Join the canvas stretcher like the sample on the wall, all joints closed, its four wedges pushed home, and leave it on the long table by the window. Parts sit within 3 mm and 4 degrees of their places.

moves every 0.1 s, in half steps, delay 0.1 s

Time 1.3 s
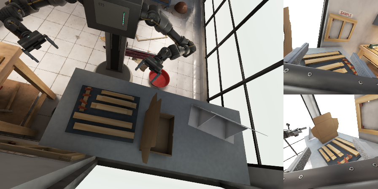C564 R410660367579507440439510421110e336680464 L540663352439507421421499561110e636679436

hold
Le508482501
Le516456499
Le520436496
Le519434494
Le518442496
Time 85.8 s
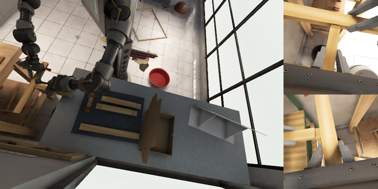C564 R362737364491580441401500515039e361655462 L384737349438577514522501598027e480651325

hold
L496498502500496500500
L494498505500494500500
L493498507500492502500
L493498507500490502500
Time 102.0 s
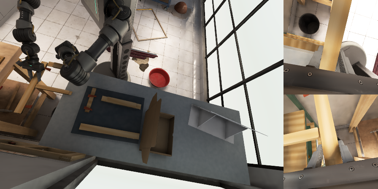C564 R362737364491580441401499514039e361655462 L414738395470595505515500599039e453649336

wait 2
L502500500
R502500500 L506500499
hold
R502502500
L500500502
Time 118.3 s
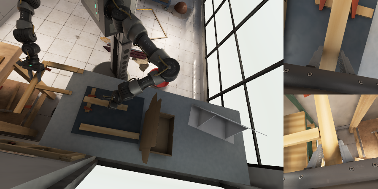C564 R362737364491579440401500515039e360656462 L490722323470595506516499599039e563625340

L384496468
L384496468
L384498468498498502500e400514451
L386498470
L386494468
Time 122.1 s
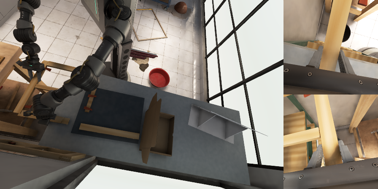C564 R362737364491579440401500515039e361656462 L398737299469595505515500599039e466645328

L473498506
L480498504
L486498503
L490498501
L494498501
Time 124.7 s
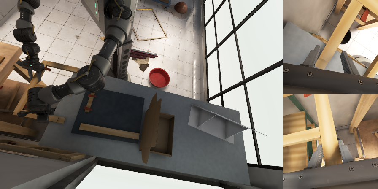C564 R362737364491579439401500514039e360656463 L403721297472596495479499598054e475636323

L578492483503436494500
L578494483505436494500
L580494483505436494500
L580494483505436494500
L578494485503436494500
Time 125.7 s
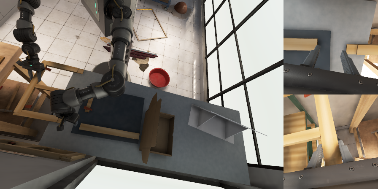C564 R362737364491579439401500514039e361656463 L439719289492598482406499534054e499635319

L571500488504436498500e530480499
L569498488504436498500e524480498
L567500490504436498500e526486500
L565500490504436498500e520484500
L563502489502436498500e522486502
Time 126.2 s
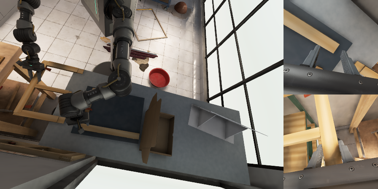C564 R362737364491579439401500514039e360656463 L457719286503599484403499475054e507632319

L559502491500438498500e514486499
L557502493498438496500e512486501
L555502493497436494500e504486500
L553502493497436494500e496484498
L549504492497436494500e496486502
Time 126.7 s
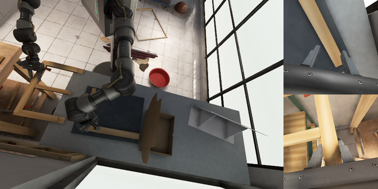C564 R362737364491579439401500514039e360656463 L471720283514598488429501429054e510629319

L549504492497436494500e494496499
L547506494495436492500e488498499
L545506494495440492500e486494499
L534514497497452494500e484494501
L524520498496466496500e486504499
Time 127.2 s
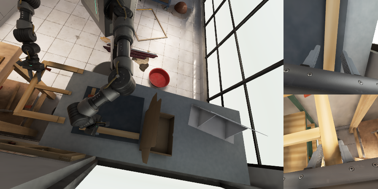C564 R362737364491579440401500514039e360656463 L482721282523597494470501405054e508627319

L514516499498482498500e492506499
hold
hold
hold
hold
L506518501
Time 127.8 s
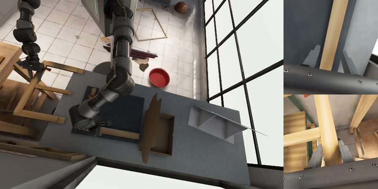C564 R362737364491579439401500514039e360656463 L485724281526597496485500401054e507627319

L510536501
L514544499
L510540499
L508536501
L506530501
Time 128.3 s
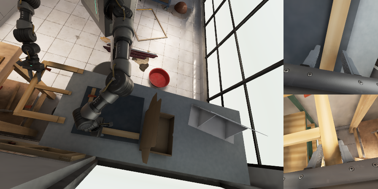C564 R362737364491579440401500514039e360656463 L487732281526597497485500401054e506631319

L504518500
hold
hold
L500500502500500500460
L500498502500500500460
L500498502500500500460
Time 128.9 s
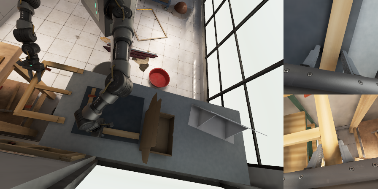C564 R362737364491579439401500514039e360656463 L488735281526597496485500401054e505634319

L500498500500500500460
hold
hold
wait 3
L502474502
L500448504
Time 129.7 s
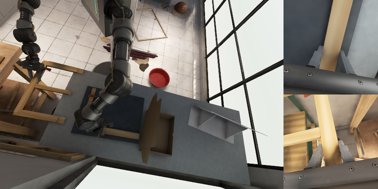C564 R362737364491579440401500514039e360656463 L488736281526597497485500401040e505634319

L493432515500508500500
L479436530500518500500
L461456559500536500500
L445478582500550500500e510476499
L435492599500560498500
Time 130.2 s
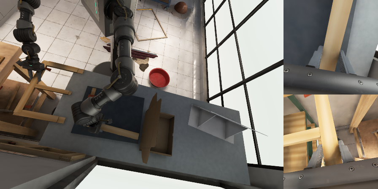C564 R362737364491579440401500514039e360656463 L484723286525597493474500403040e511627319

L431494600500562500500
L431496602500562500500
L431498602502562500500
Re498502502 L431498602502562498500e438496499
L431498602500562500500e420486501
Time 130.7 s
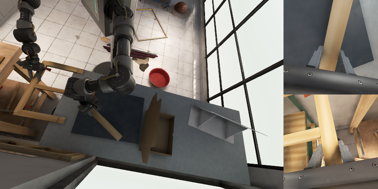C564 R362737364491579440401500514039e361656463 L468722310518597481430499429040e507625319

L429496602500562500500e407476506
L431496602500562500500
L431496604502562498500
L431496604500562500500
L431502600500560500500e387502530
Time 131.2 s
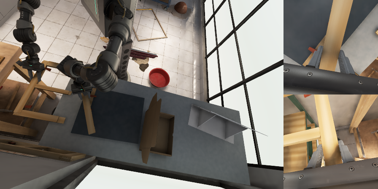C564 R362737364491579439401500514039e360656463 L451721335507596475403500474040e485622320

L436514593500556500500e388504536
L454540568500540500500
L477562538500522500500
L493566513
L500556500
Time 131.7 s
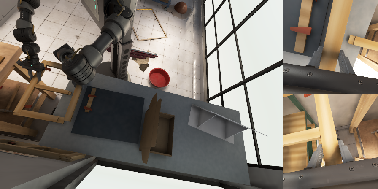C564 R362737364492579439401500514039e360656463 L438728354497596474401501513040e463627327

L500542500
L502532502
L500518502
hold
hold
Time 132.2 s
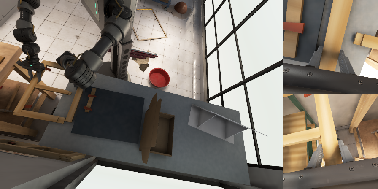C564 R362737364491579439401500514039e360656463 L438738354497596474401500514040e463635328

hold
L500502502
L497502506
L493502509500498500500
L493502511
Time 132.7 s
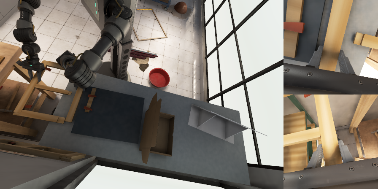C564 R362737364491579439401500514039e360656463 L438738354497596474401500514040e462636328

L491500509500496500500
L490500505
L488500503
L488500503
L488500501
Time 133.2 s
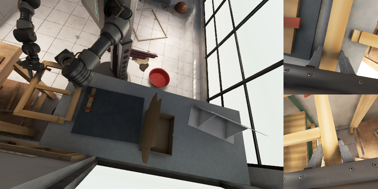C564 R362737364491579439401500514039e360656463 L435738356497596474401500511040e459636330

L486500501500498500500
L486500499500496500500
L486500499500494500500
L488500499
L490500501500496500500
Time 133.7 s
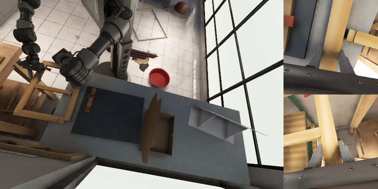C564 R362737364491579439401500514039e360656463 L432738356498596474400500509040e458636331

hold
L498500500
hold
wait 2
L494502501
L486502501
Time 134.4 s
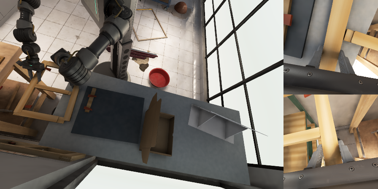C564 R362737364491579439401500514039e360656463 L431738356498596474400500508040e457636331

hold
L494504499
L498504496
L499504492e502496498
L497504486
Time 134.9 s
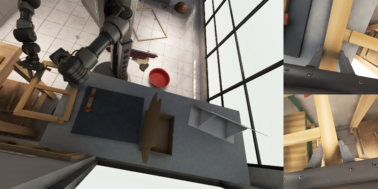C564 R362737364491579439401500514039e360656463 L429738356499596474400500507040e456636332

L497502486
L493502489500502500500
L490502497500506500500
L490502505
L489502511500508500500
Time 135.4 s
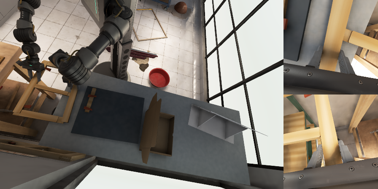C564 R361737364490579440401499515039e360656463 L429738353499597474400501508040e456635331

L489502513500508502500
L489502515500510502500
L485502513
L481502510
L481502508
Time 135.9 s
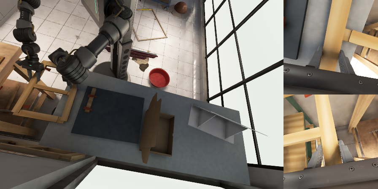C564 R361737364489579440401499516039e360656463 L428738355499596473401502511040e454635332

hold
hold
hold
L492502505502504504500
L498500504502502504500
L504500504502500504500
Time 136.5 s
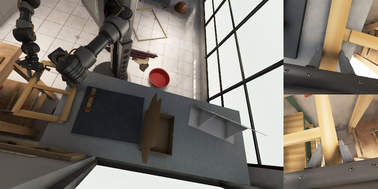C564 R360737364489579440401499516039e360656463 L427738355499596473401502511040e453635333

L508500503502498504500
L512500503502496502500
L514500501
hold
hold
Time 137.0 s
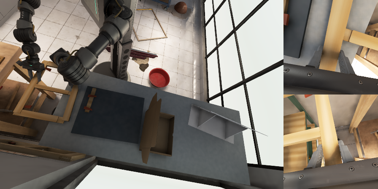C564 R362737364491579439401500514039e360656463 L430738356498596474400500508040e455635332

hold
L500498502
L498498502
hold
L496500502
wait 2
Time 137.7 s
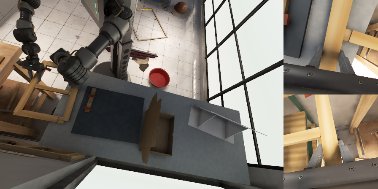C564 R362737364491579439401500514039e360656463 L430738356498596474400501508040e455635332

hold
hold
L502498500
hold
hold
L502500500
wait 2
L502496500
hold
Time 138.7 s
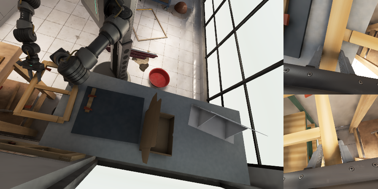C564 R362737364491579439401500514039e360656463 L430738356498596474400501508040e455635332

L500496498
L501496494
L499496492
L499498492
hold
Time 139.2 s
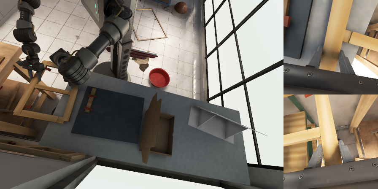C564 R362737364491579439401500514039e360656463 L430738355498597474400501508040e457635331

L500498498
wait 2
L500498500
hold
L498498498
hold
L496498500
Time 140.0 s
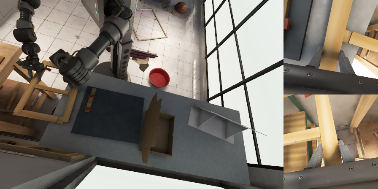C564 R362737364491579439401500514039e360656463 L430738354498597474400501508040e457635331

L494498501
L492498503
L494498503
L496498502500498502500
hold
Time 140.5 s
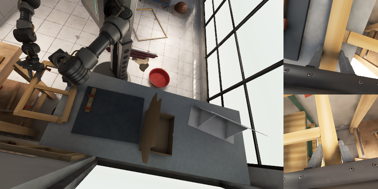C564 R362737364491579439401500514039e360656463 L428738354498597474400501509040e456635331

hold
hold
L498498504500500500500
L497500508500504500500
L497500510500506500500
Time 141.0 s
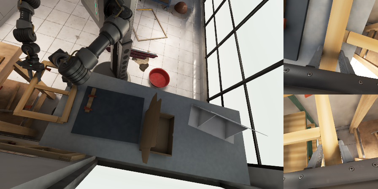C564 R362737364492579439401500514039e360656463 L428738354498597474400500510040e456635331

L497502510500506500500
L495500508
L492500505500504500500
L488498505
L488498503
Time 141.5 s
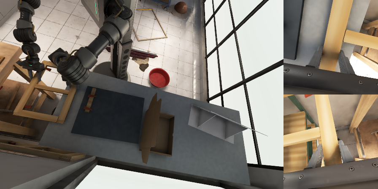C564 R362737364491579439401500514039e360656463 L426738356497597474401501514040e455635332

L490498501
hold
hold
hold
R508482499 L496484502
R508466499 L496468502e496470498
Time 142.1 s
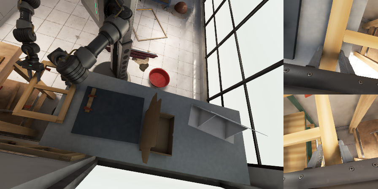C564 R361737364491579439401499514039e360656463 L426738356497597474401501514040e454635333

R508452499 L496454500500498502500
R508452501 L496452502
R508456501 L496456502
R508462499 L496462502
R508476499 L496476500
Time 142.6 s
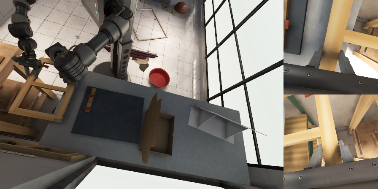C564 R361727364491579440401499514039e357650464 L426729356497597475401501514040e454628332

hold
hold
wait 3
B500500501
B500500502
B500500503
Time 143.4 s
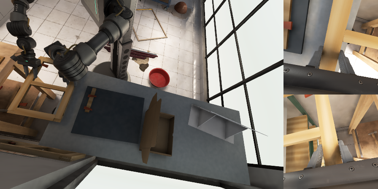C564 R361725364491579440401499514039e357649464 L426727356497597475401501514040e455626331

B500500504
B500500504
B500500504
B500500505
B500500506
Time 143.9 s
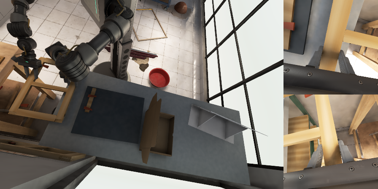C564 R363725362491579439401499513039e357649462 L427727355498597475401501513040e457626331

B500500506
B500500506
B500500507
B500500507
B500500507
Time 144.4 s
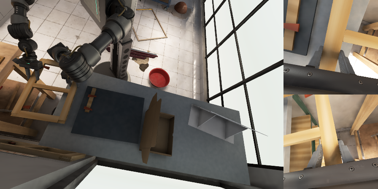C564 R365726360493579439401499511039e357649460 L430727354498597475401501511040e460626331

B500500508
B500500509
B500500509
B500500509
B501500509
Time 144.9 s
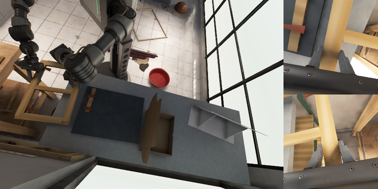C564 R369726356495579439400499508039e358649456 L434727353499597475400501508040e465626330

B501500509
B500500509
B500500509
B500500509
B500500509
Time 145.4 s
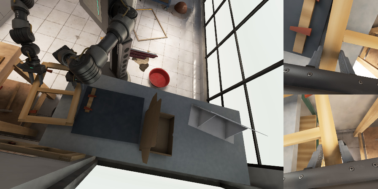C564 R373725352497579439400499504039e358649452 L438727351500597475400501504040e469626330

B500500509
B500500509
B500500509
B500500509
B500500508
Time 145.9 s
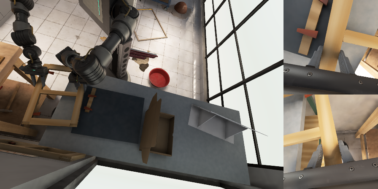C564 R378726349499579439400499501039e359649448 L443727350501597475400501501040e474626329

B500500508
B500500507
B500500507
B500500507
B500500507
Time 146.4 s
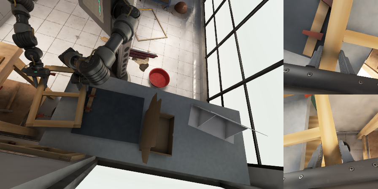C564 R381726346500579439400499498039e360649444 L446727349501597475400501498040e478626329

B500500506
B500500505
B501500505
B501500505
B500500504
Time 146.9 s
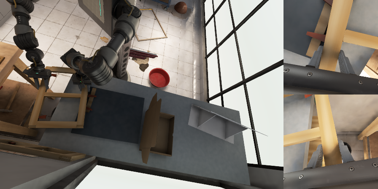C564 R384725344502579439400499496039e361649442 L449727348502597475400501496040e482626329

B500500503
R508496501 B500500502
B500500502
hold
hold
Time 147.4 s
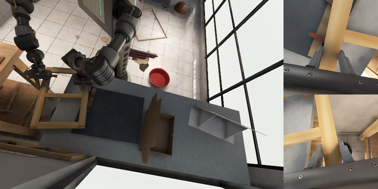C564 R385725343503579439400499495039e361649440 L450727348502597475400501495040e483626329

hold
B500500501
hold
B500500502
B500500503
B500500504
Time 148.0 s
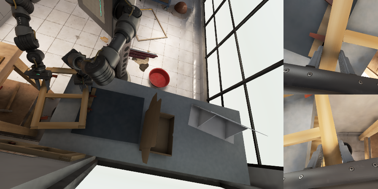C564 R386725343503579439400499494039e361649440 L451727347502597475400501495040e484626329

B500500504
B500500504
B500500505
B500500505
B500500506
